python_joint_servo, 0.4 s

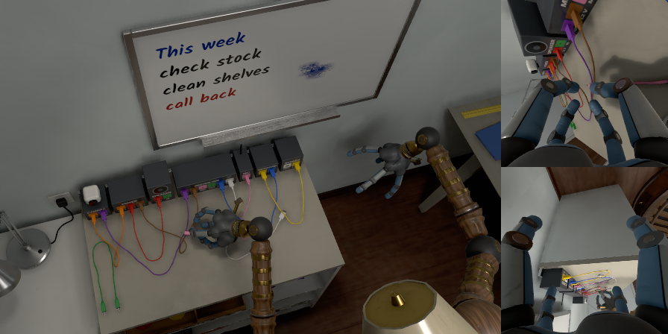R joints 60 57 -68 78 81 -91 -115, 744 -405 94, 9 49 -86, -59 73 36, 195, tips 0 -110 179, 109 0 179, 0 109 179, -109 0 179. L joints -22 14 8 105 -49 -93 100, 719 280 77, 45 65 -62, 33 -76 -55, 35, tips 0 28 179, 27 0 179, 0 -27 179, -27 0 179. Torso joints 297. Base. Camera 67 357 1755, 44 -17 -88, -29 -96 4
right.servo_j([1.055, 1.001, -1.181, 1.353, 1.417, -1.594, -2.007])
right.gripper.move(0.195)
right.move_thumb(0.000, -0.110, 0.179)
right.move_index(0.109, 0.000, 0.179)
right.move_middle(0.000, 0.109, 0.179)
right.move_ring(-0.109, 0.000, 0.179)
left.servo_j([-0.390, 0.240, 0.139, 1.838, -0.862, -1.615, 1.747])
left.gripper.move(0.035)
left.move_thumb(0.000, 0.028, 0.179)
left.move_index(0.027, 0.000, 0.179)
left.move_middle(0.000, -0.027, 0.179)
left.move_ring(-0.027, 0.000, 0.179)
torso.move(0.297)
base.move(0.000, 0.000, 0.000)

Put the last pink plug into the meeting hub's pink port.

left.servo_j([-0.381, 0.235, 0.148, 1.810, -0.871, -1.606, 1.784])
left.move_thumb(0.000, 0.027, 0.179)
